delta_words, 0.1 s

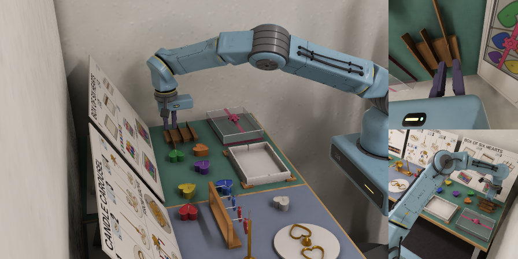R -109 698 1386, 0 100 1, -97 0 -23, 13. Camera 745, -2 46 89, 100 4 0

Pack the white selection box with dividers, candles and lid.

R right 1 down 9 near 1 tipaway 0
